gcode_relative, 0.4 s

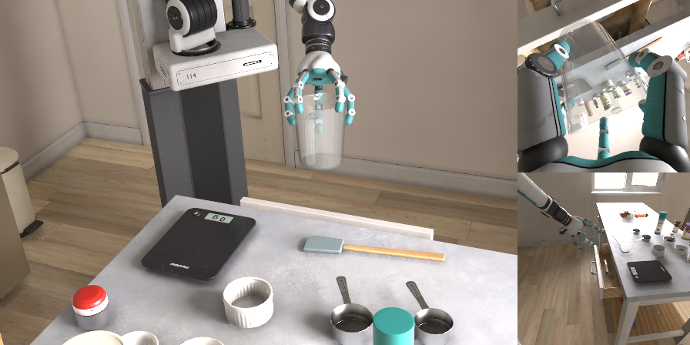R 668 109 320, 64 -32 -70, 64 -28 72, 135, tips 0 -84 146, 64 -20 147, 43 59 147, -40 56 147, -57 -18 147. Camera 1966 -475 1004, -82 27 -50, 36 93 -8

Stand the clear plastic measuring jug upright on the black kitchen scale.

G91 G1 X33.5 Y-83.8 Z5.8 A1.1 B1.5 C0.1 S120.2
